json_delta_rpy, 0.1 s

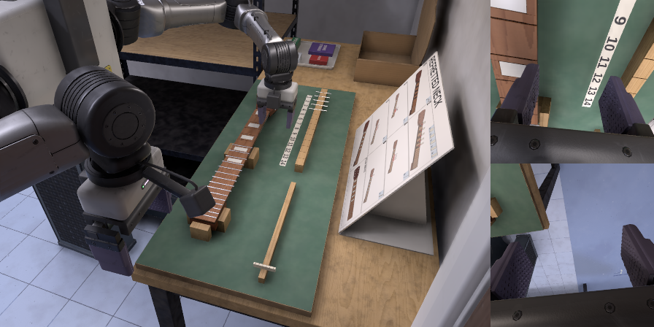R 380 -300 274, 0 0 -100, 0 -100 0, 94. L 427 293 92, 0 0 -100, 100 -3 0, 64. Base. Camera 606 -572 638, -23 75 -62, 96 29 -1

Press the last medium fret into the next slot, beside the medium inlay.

{"left": {"position": {"x": 11.5, "y": 19.7, "z": -0.1}}}
